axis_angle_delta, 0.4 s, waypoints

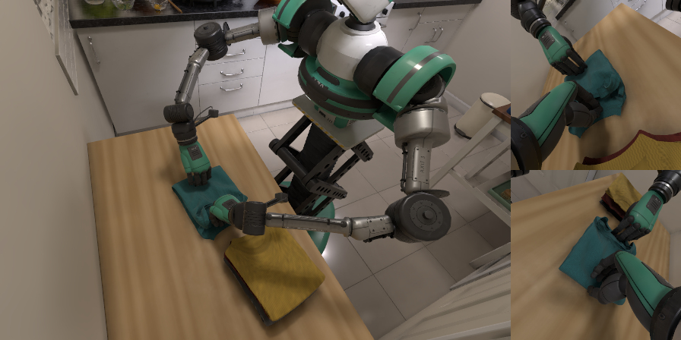R 476 -75 804, -1 -16 -99, -2 99 -16, 15, tips 15 32 124, 21 62 125, 4 62 125, -13 62 121, -28 64 109. L 475 110 795, 1 -4 -100, -4 100 -4, 0, tips 14 -49 122, 21 -52 126, 4 -50 124, -13 -47 122, -28 -48 109. Base. Camera 687 429 1485, -43 -49 -76, -83 55 11

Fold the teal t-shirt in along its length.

right position: 0.2 -0.3 -0.2; rotation: -0.56 0.67 -0.49 0.1; thumb: 0.0 0.0 0.0; index: 0.1 -0.1 0.0; middle: 0.0 0.0 0.0; ring: 0.0 0.1 0.1; little: 0.0 0.0 0.0
left position: 0.0 0.0 -0.3; rotation: -0.97 0.23 0.04 0.4; thumb: 0.5 -2.6 -1.5; index: -0.1 1.9 -0.9; middle: 0.0 0.8 -0.4; little: 0.0 0.0 0.0
base: 0.0 0.0 0.0
